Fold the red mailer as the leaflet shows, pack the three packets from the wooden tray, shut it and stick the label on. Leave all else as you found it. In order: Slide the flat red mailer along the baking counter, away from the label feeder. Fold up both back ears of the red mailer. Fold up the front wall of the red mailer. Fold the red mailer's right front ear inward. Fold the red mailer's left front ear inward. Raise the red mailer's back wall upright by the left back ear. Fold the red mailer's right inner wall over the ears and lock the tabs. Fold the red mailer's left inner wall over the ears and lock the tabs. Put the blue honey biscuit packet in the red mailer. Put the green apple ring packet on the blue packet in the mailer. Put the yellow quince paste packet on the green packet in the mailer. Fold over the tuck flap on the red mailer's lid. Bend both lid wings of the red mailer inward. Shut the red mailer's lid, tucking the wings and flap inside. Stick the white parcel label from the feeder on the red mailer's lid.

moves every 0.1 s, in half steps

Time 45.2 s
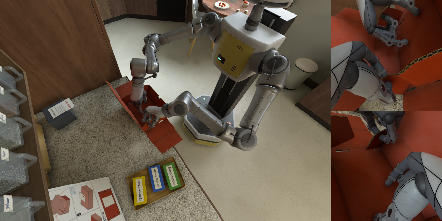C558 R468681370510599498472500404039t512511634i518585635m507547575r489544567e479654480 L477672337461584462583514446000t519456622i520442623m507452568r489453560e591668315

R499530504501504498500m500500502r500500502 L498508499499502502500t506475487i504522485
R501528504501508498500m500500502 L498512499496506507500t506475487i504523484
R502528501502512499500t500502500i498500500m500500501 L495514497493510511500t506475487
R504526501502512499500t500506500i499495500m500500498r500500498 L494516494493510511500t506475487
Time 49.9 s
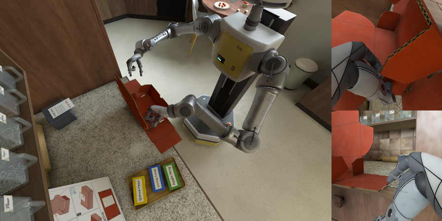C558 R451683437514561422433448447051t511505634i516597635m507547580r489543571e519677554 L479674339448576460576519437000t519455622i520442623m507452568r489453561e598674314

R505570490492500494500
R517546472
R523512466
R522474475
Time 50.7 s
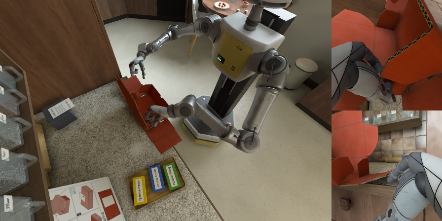C558 R456682431515559420432448448051t511505634i516597635m507547580r489543571e519679553 L479674339448576460576519437000t519456622i520442623m507452568r489453561e598674314

R538408445506506506500e482540449
R551422428509518508500e492588404 Lt505475487i505523483
R555442419511530507500i500501501e494608368
R548466425511542503500e505608350
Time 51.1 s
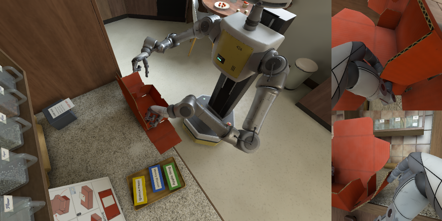C558 R463668420506563423430448452051t511505634i516597635m507547580r489543571e516693536 L479674339448576460576519438000t519456622i520442623m507452568r489453561e598674314

R541488435508548500500i501500500
R537500443508552500500
R535502443509548502500
R533496442513530502500
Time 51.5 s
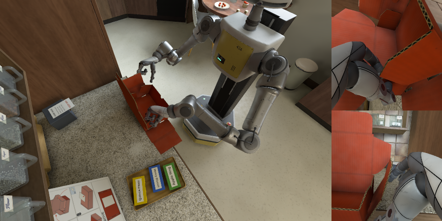C558 R470665407477568430416450479052t511505634i516599635m507547580r489543571e521709505 L479674338448576460576519437000t519456622i520442623m507452568r489453561e598674314

R527494446520508502500
R515496466i501498501
R506500486 L500504500
Ri500498500
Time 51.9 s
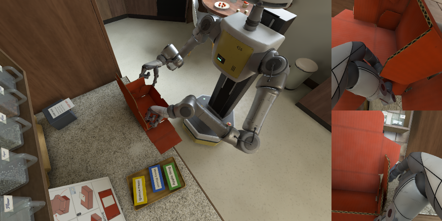C558 R473664400473573437416450478052t511505634i517598636m507547580r489543571e517707494 L479674338448576460576519437000t519456622i520442623m507452568r489453561e598673314

R502502499502498499500i500498500
Ri500498500
R502500499t500501500
R504496493t501505500i500495500
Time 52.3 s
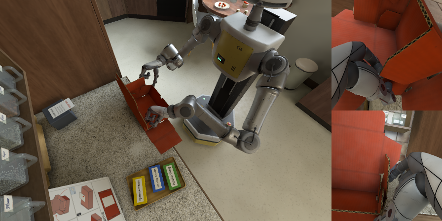C558 R473665400474574438416451477052t511505634i517598635m507547580r489543571e517707494 L479674338448576460576519437000t519456622i520442623m507452568r489453561e598674314

R504496486502498501500t501508500i499491500
R503496489501500504500t501505500i500489500
R500498494498502507500t500501500i500499500
R499500496496502507500t500512500i501489500m500500499r500500499
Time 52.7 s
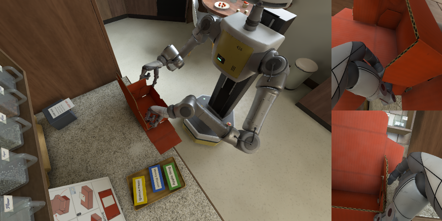C558 R474664398472573438417448478043t512510634i516591635m507547580r489543571e516707492 L479674338448576460576519437000t519456622i520442623m507452568r489453561e598673314

R497502497496502507500t501526497i502476497m500500496r500500497
R498502499494502508500t502534493i503467493
R498502499494504508500t501525494i503476495m500500497r500500497
R499500496492504509500t501519495i503481495m500500497r500500497
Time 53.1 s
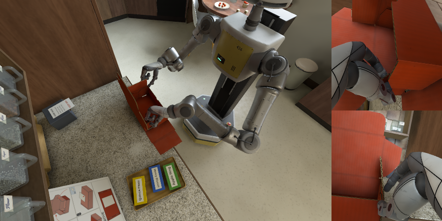C558 R472664398466569436420443481008t516534631i517569633m507547576r489543568e520710493 L479674338448576460576519438000t519456622i520442623m507452568r489453561e598674314

R498500494493504511500t500509499i502491499m500500497r500500497
R498502494493502511500t499502500i500497500m500500497r500501497e517512507
R498504494491502513500t499496501i500502501m500500497r500501497
R498502494489504514500t498496501
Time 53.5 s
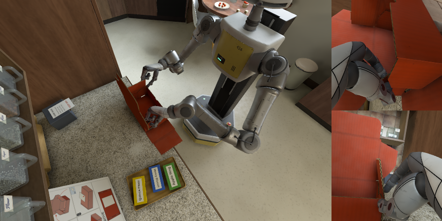C558 R472664397460563434423437486006t516536632i517568634m507547572r489544564e524712494 L479674338448576460576519438000t519456622i520443623m507452568r489453561e598674314

R498502494491504513500t499499501i500499500m500501498r500501498
R501500496494502508500t499499501i500500501m500501500r500501500
R501500496t499497501i500501500m500500502r500500502
Ri500501500m500499504r500499503
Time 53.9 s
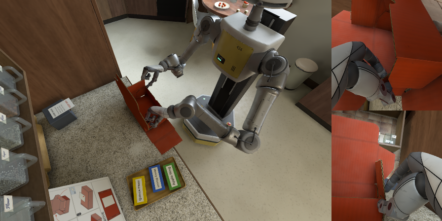C558 R471664397454557432428432491008t516534633i516569635m507548571r489545563e528715494 L479674338448576460576519438000t519456622i520443623m507452568r489453561e598674314

Rt499496501i500502500m500499504r500499503
R501498498i500502501m500500504r500499503
Rt499497501
Rt498488501i500511501m500500503r500500502
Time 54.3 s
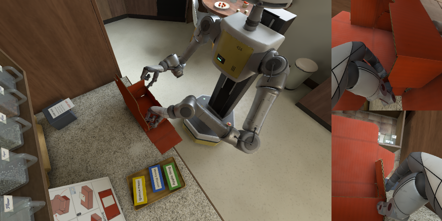C558 R471664396454557432428432491012t515531634i516572635m507547575r489544567e528715494 L479674338448576460576519438000t519456622i520443623m507452568r489453561e598674314

Rt499496500i500504500r500500502
Rt500502500i500497500
Rm500500501
R500500500499500502500t501503500i501496500
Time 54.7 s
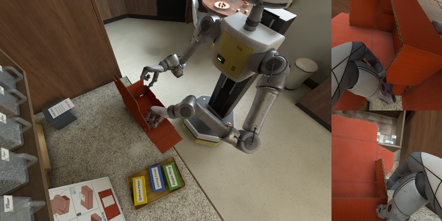C558 R471664396454557432428432492020t514526634i515577636m507546577r489544569e528715494 L479674338448576460576519438000t519456622i520443623m507452568r489453561e598674314

R500504500495502510500t500500499i500500499
R500510500491504517500t500499499i500502499m500500499
R500512500488504522500t500498500i500502500m500500499
R500514500489506524500i500501500e557524502
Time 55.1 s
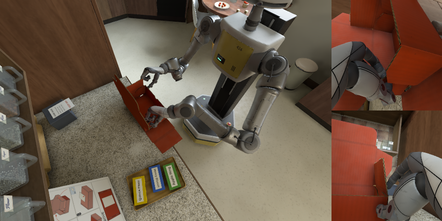C558 R470665397447548430435424497021t515526633i515579635m507546577r489544569e536718495 L479674338448576460576519438000t519456622i520443623m507452568r489453561e598674314

R500514500489506524500t499497500i500501500e561524494
R502512499489504520500t499496500
R502508499493502512500
Rt499496501i501499500
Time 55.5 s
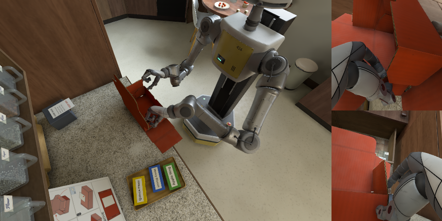C558 R470667397439537429445417504024t514524633i515581635m507546577r489544569e546722494 L479674338448576460576519438000t519456622i520443623m507452568r489453561e598674314

Rt500499501i502497500m499501503r500500502
Rt500506499i502492499m499501502r500500501
R501498498504500505500t501512498i503486498m500501498r500501497
R503498491520502517500t501512498i503485498m500500497r500500497
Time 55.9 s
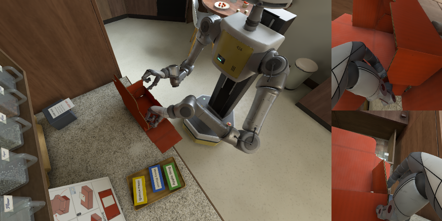C558 R470668397439536429446416505023t514525634i515581635m506547579r489544570e547722494 L479674338448576460576519438000t519456622i520443623m507452568r489453561e598674314

R506498486538502530500t500510498i502487498m500500497r500500497
R509500483553500538500t500505499i501492499m500500497r500500497e415464544
R509500481562492538500t499501500i501494499m500500497
R504500480564476525500t499498501i502496500m500500497r500501497
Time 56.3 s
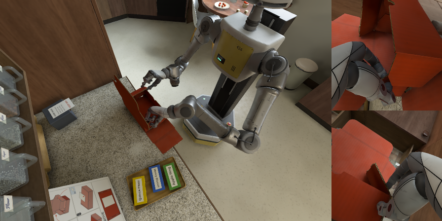C558 R471668394430542443467409474016t515530633i515577635m507547573r489544565e532716502 L479674338449576460576519438000t519456622i520443623m507452568r489453561e598674314

R501498481562466506500t499497501i501498500
R497498484557468487500t499497500i501500500m500500501r500500501e340358552
R494500487551476474500i501501500m500500502e361354525
R493502485548480467500t499498500i501502500m500500503r500499503
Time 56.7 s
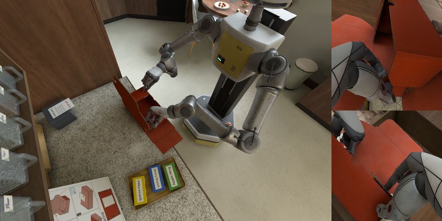C558 R471668391443566451473428436019t515526633i516576635m507547573r489545565e501690512 L479674338449576460576519438000t519456622i520443623m507452568r489453561e598674314

R494504487545484468500m500500503r500499503
R496502495530490481500m500500503
R498500501512496492500t500499501i501501501r500500502
Rm500500502
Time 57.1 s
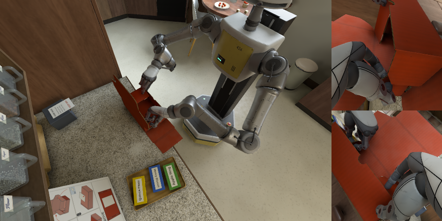C558 R470669390457582462469448421022t514525634i516578635m507547576r489544568e490673511 L479674338448576460576519438000t519456622i520443623m507452568r489453561e598674314

Rt500499500r500500502
Rt500498500i500501500m500500502r500500503
R502502499t500497500i500502500m500500502
Rt499494500i500506500m500500502
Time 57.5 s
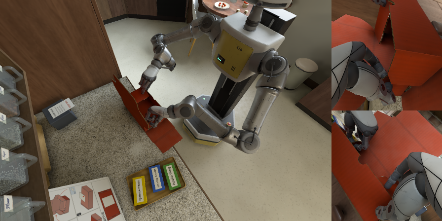C558 R470669390458582462469448420024t514523634i516579635m507547579r489544571e489673511 L479674338448576460576519438000t519456622i520443623m507452568r489453561e598674314

R502502501t499492500i500511501
Rt498490500i500515500
R501504504t498491500i500515500
R502506508i501511499
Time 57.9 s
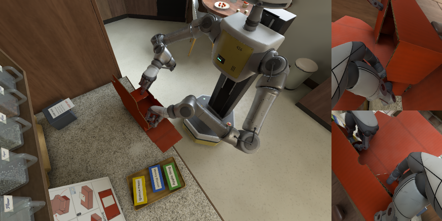C558 R471670391458582462469448420042t512512634i516594635m507547580r489544571e490673512 L479674338448576460576519438000t519456622i520443623m507452568r489453561e598674314

R505508511
R506508513
R503508511505492496500i501499500
R492504507512470484500i500495501
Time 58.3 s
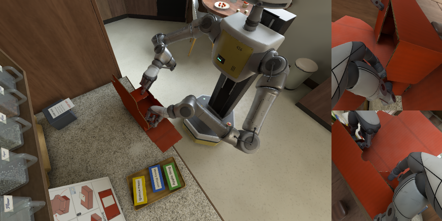C558 R471672393458583462469448420049t512509634i516602634m507547580r489544571e491673515 L479674338448576460576519438000t519456622i520443623m507452568r489453561e598674314

R480498504519452473500i500493501
R476492505520448469500i500493501e457338538
R478492504518450469500i501493501e463338515
R475492501521446487500i501493501e469360486
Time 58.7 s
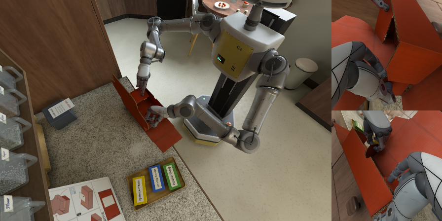C558 R469672394485592465489463408047t512509634i516597635m507547579r489544571e483645522 L479674338448576460576519437000t519456622i520443623m507452568r489453561e598674314

R472494496525436513500m500500501e472402454 Le499494496
R472492490531426534500i501494500
R478492484539422545500
R487492483536434541500
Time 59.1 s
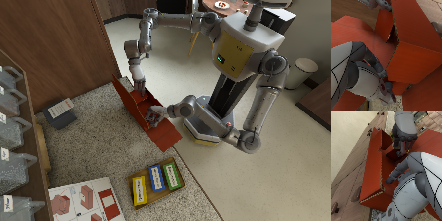C558 R462672393484597480543489411044t512509634i517591635m507547580r489544571e477629509 L479674339448576460576519437000t519456622i520443623m507452568r489453561e598673313

R493494492522464523500
R498498499i500499500
Ri500500501
hold
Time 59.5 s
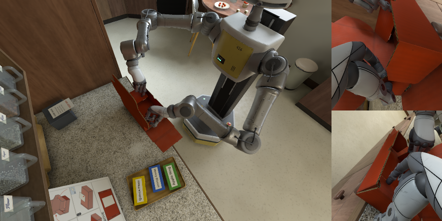C558 R461671392477596486558502418044t512509634i517590636m507547580r489544571e476627502 L479674339448576460576519437000t519456622i520443623m507452568r489453561e598673313

Ri500501500
hold
Rt502510500i507502500
Rt504525500i507502500
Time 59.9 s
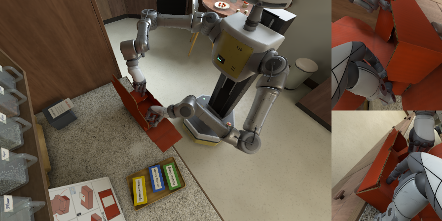C558 R461671392477596486557502418042t512511634i518591636m507547580r489544571e476627502 L479674339448576460576519437000t519456622i520443623m507452568r489453561e598673313

Rt504524500i506486500
Ri506492502
Ri504483499
Ri503483498
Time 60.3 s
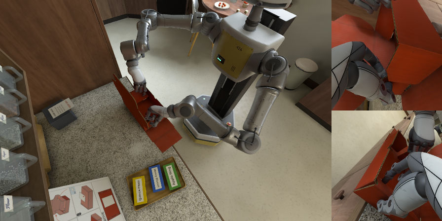C558 R461671391477596486557502418016t516535634i527586637m507547580r489544571e476627502 L479674339448576461575519437000t519456622i520442623m507452568r489453561e598673313

Ri502483498
Rt501503499i501483497
Rt501505498i499484496
Rt501507497
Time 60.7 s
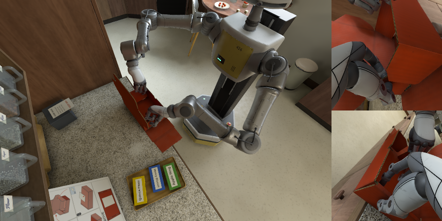C558 R461671391477596486557502418009t516535634i531574636m507547580r489544571e476627502 L479674339448576461575519437000t519456622i520442623m507452568r489453561e598673313

Rt502508497
Rt502509498
hold
hold
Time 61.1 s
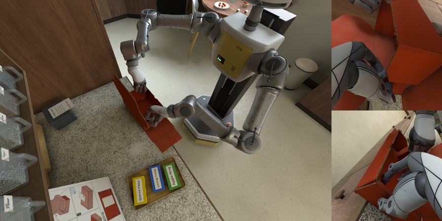C558 R461671392477596486557502418006t517538633i530573635m507547580r489544571e476627502 L479674339448576461575519437000t519456622i520442623m507452568r489453561e598673313

hold
R502498499500498500500t499495501i497492498 L501504496
R503500497495496497500t500509497i490492497m500500498r500500499 L502504493
R502502493490494495500t503524490i490483494m500500496r500500497 L505504488499496498500
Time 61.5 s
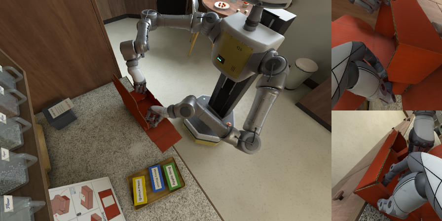C558 R461671391477596484558501419008t516536634i527572635m507547580r489544571e476627502 L479674339448576461575519437000t519456622i520442623m507452568r489453561e598673313

R502504491485490492500t505537482i495473489 L508504485499492498500
R500504487483488491500t503532484i500474489m500500497r500500497 L510504484502492499500
R500506487483490491500t502530485i500472488m500500497r500500497 L510504484502492499500
R503504489487492491500t501529486m500500497r500500497 L507504488500494500500
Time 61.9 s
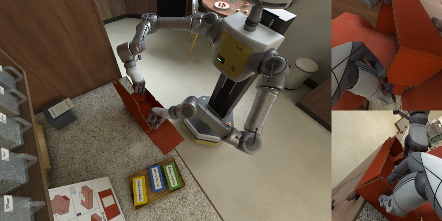C558 R461672388486595471564486424000t518544631i518570633m507547575r489544566e476633503 L481674335451576458579518441000t519456622i520443623m507452568r489453561e600673313

R505502494492494494500t500529486i501471488m500500497r500501497 L504504493500496500500
Rt500529486m500500497r500501497
R502502499t499529485i502475488m500500497r500501497
Rt499528486i499475489m500500497r500501497
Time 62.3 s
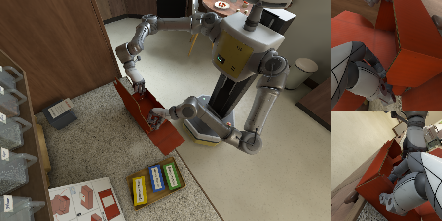C558 R461672388488594468565483426000t518547631i521566633m507547571r489545563e477635503 L481674335451576457580518442000t519456622i520443623m507452568r489453561e600673313

R504502501502502501500t497525488i500477490m500501497
R509508503508508506500t495518492i503483493r500501498
R515516508514514511500t492512496i501490497m500501498r500501499
R512524507514512511500t493508497i499494498m500501499
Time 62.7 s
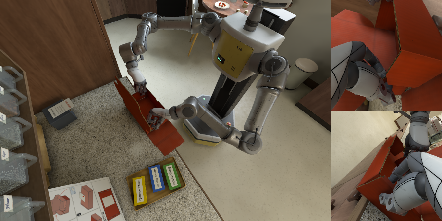C558 R463673389482595474561491421000t518546632i519567633m507548568r489546560e477632504 L481674335451576457579519442000t519456622i520442623m507452568r489453561e600673313

R507532504512506507500t494505499i499496499e498492494
R502538501510504505500t495504499i500498500e498502486
R502538501t499503499i499500500e498510488
R501538502t499502500i499501501
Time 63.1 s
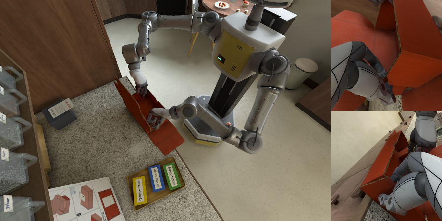C558 R463675389478595478559495420000t518545632i518568633m507550565r489547560e476630503 L482674335451576457579518442000t519456622i520442623m507452568r489453561e600673313

R499534502504500501500t499502500i499502501
R499514502506500500500t500502500m500499503
R499496502506502500500t500502500i500501500m500499504r500500501
R501492502504502501500t500503500i500499500m500499504
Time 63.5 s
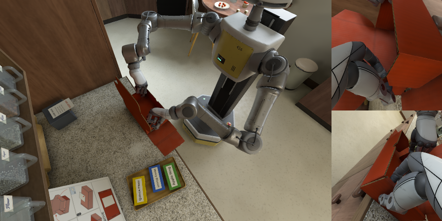C558 R463674389478596481559498419000t518545633i517570634m507549568r489547561e476630502 L481674335451576457579518442000t519456622i520442623m507452568r489453561e600673313

Rm500499503r500499502
Rt500501500i499500500m500499502
Ri500499500m500499503r500499502
R502498501m500500503r500499502 L502498501500500500500
Rt500501500m500500503r500499502
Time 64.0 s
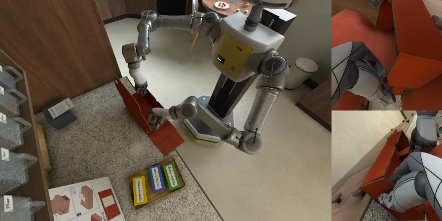C558 R463674389477596482559498419000t518546633i517570635m507547571r489545563e476629502 L481674335451576457579518442000t519456622i520443623m507452568r489453561e600673313

hold
Rr500500501
Rt500502500
Rt500502499 Lt504479491i504520488
Rt500502499 Lt503484497i501510498
Ri500498499 Lt498508511i498488512m500501504r500501502
Lt493531514i495459513m500501505r500502505
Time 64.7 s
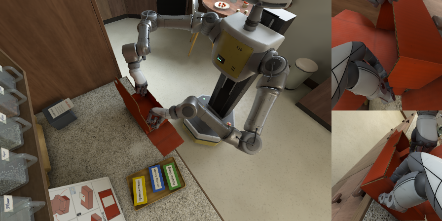C558 R463674389477596482559498419000t518546633i517570635m507547573r489545565e476629502 L481673335451576457579518442000t519455625i519441626m507452568r489453561e600673313

Lt492546509i498454507m500501506r500501506
Ri500498500 Lt494540500i500468499m499500507r500501506
Lt496523497i501484497m499500507r500501505
Lt498514497r500502504
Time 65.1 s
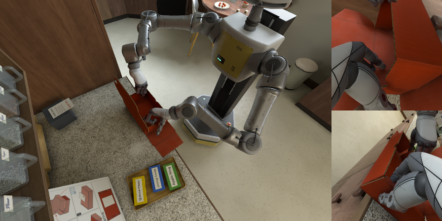C558 R463674389477596482559498419000t518546633i517570635m507547573r489545565e476629502 L481674335451576457580518442065t510503635i516391635m506453578r489456569e600673313

Lt499507498m500500502
Li500498499
Rt500503499i500496499m500500501 L502494499t500499500i500501500
R499498504t500508498i501492498m500500499r500500499 L502470499t501496500i500504500
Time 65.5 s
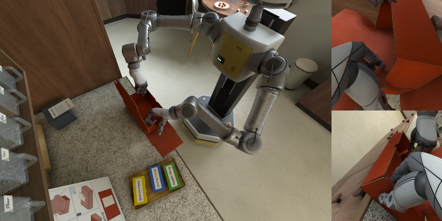C558 R463674389477596482559498419000t518546633i517570635m507547573r489545565e476629502 L481674335451576457580518442070t509509633i516393636m506453580r489457571e600673313

R498498507t500509497i501490498m500501498r500501498 L504444501502498499500t501493501i500505500
R498498507t500509497m500501497r500501497 L514428498515490495500t502491501i500506499
Rt500509496i501490497m500501497r500501497 L524424495533478490500t502490500
Rt500510497r500501498 L533444492546470486500t502490500i500502498
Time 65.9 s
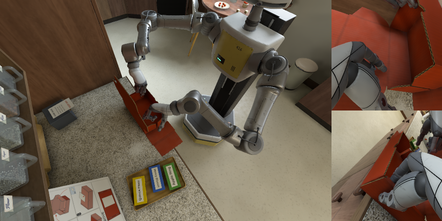C558 R462674390477596482559498419000t518547633i516569635m507548569r489546562e476629503 L484661334457582463584522451054t511499634i516403636m506453580r489457571e597666311

Rt501510496i502490497 L537470491551466482500t502491500i500503499
Rt501511496i502490497m500500499 L536482489553464482500t501496500
Rt501511496i502489497r500500499 L536484489553464482500t501497500i500504500
Rt500511496 L538486488553464482500
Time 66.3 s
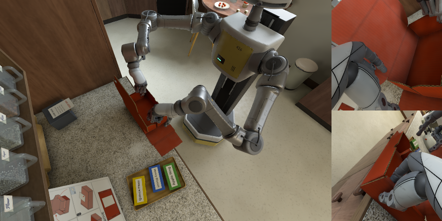C558 R462674390477596482559498419000t518548633i517569635m507549568r489547561e476629503 L492657333474596489596524483045t512491634i516406635m506453580r489457571e596665310

Rt500512496 L544490487554464484500t500492500i500508500m500500498r500499498
Rt500512495i501488496 L559502480553466495500t500501500i499500500m501500500r500499500
Rt500512495 L577522472551470510500t500502500i500499500m500500501r500500501
Rt500512495i502487496 L596544465544476527500m500500501
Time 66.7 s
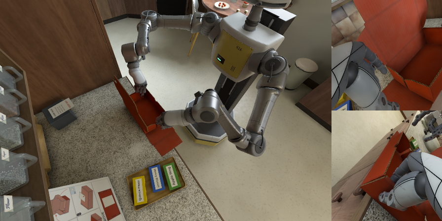C558 R462674390478596482559498419000t518548633i516569635m507548568r489546560e476629503 L501657331478596517597520511040t512488634i516409636m507453580r489456571e605674311

Rt500513495 L605558462536480541500
Rt500513495 L611566460529480548500e665644584
Rt500513495i502486496 L607566461527480548500e654632610
R501498502t500514495 L589556469522484539500e624596605
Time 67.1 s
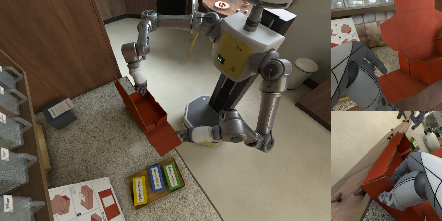C558 R462674390477596482559498419000t518548633i517569635m507548568r489546560e476629503 L522668324449579534585541533043t512490634i516408636m507453580r489457572e638701326

Rt500514494 L565542478515488529500
Rt500514494i502485495 L534524490507494515500
Rt500514494 L511510497502498506500
Rt500514494
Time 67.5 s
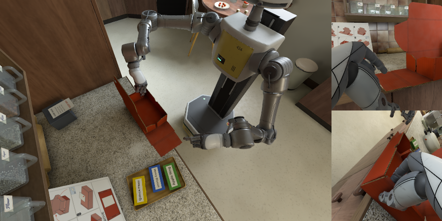C558 R462674390477596482559499419000t518548633i516569635m507548568r489546560e476629503 L532675320433565537574552543043t512490634i516408636m507453580r489457572e650709337

Rt500514494
Rt500514494
Rt500514494
R501496504t500514494 L501496502
Rt500514494 L499496502
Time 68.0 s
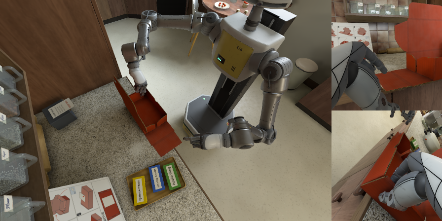C558 R462674390477596482559499419000t518548633i516568635m507548568r489546560e476629503 L532674320433565537574552543043t512490634i516408636m507453580r489457572e650709337

Rt500514494
Rt500514494
Rt500514494
Rt500514494
Rt500514494 L500510492502502501500
Rt500514494 L497530476505504503500
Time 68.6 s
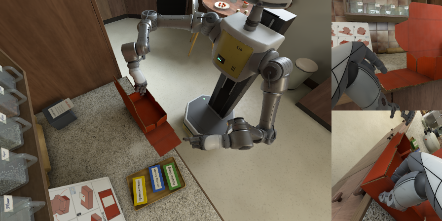C558 R462674390477596482559499419000t518548633i516568635m507548568r489546560e476629503 L532676319433564538574552543043t512490634i516408636m507453580r489457572e650709337

Rt500514494 L495546462507506504500
Rt500514494 L494550458507506504500
Rt499514494 L493556471507504504500
Rt499514494 L491568492506502506500
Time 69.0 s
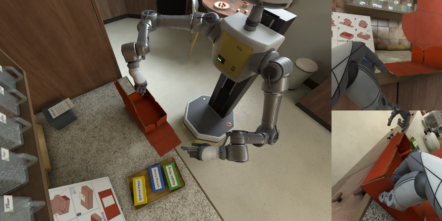C558 R462674390477596482559499419000t518548633i516568635m507548568r489546560e476629503 L530686312433560543574551543043t512490634i516408636m507453580r489457572e653708336

R501498504t499514494 L486560515506500505500
Rt499514494 L480530531e478524532
Rt499514494 L481494533
Rt499514494 L491460526
